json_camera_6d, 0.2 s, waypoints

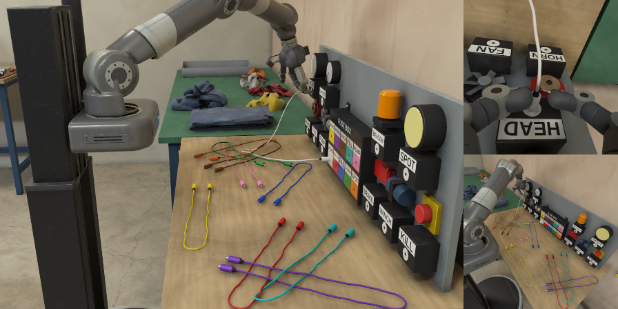R 261 -250 1814, 28 85 45, -21 -41 89, 15, tips 0 -21 158, 30 124 157, 0 18 160, -30 125 157. Base. Camera 573, -1 -95 -32
{"arm": {"position": [0.261, -0.250, 1.814], "rotation": [-0.938, 0.343, -0.060, -0.205, -0.407, 0.890], "gripper": 0.015, "thumb": [0.000, -0.021, 0.158], "index": [0.030, 0.124, 0.157], "middle": [0.000, 0.018, 0.160], "ring": [-0.030, 0.125, 0.157]}, "base": [0.000, 0.000, 0.000]}

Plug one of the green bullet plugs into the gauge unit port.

{"arm": {"position": [0.241, -0.256, 1.802], "rotation": [-0.938, 0.342, -0.060, -0.204, -0.406, 0.891], "gripper": 0.017, "thumb": [0.000, -0.021, 0.158], "index": [0.030, 0.125, 0.157], "middle": [0.000, 0.018, 0.160], "ring": [-0.030, 0.125, 0.157]}, "base": [0.000, 0.000, -0.001]}
